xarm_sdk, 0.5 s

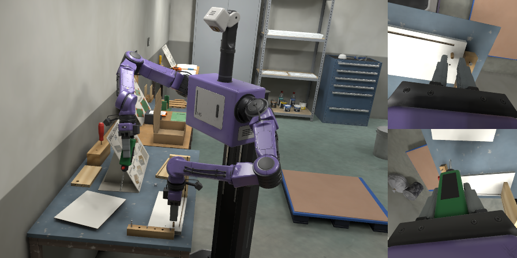R 504 -23 273, 10 32 -94, -66 -69 -31, 46. L 408 177 69, 0 0 -100, 64 77 0, 22. Base. Camera 1152 1204 878, -58 -74 -33, -80 60 7
right.set_servo_cartesian([504.2, -23.0, 273.3, -162.1, 7.8, -41.1])
right.set_gripper_position(417)
left.set_servo_cartesian([408.3, 176.5, 68.6, 179.8, 0.2, 140.4])
left.set_gripper_position(201)
base.move(0.0, 0.0, 0.0)

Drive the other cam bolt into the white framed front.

right.set_servo_cartesian([546.4, 85.6, 265.7, -176.0, 13.1, -63.7])
right.set_gripper_position(326)
left.set_servo_cartesian([408.2, 176.7, 68.7, 179.8, 0.2, 140.4])
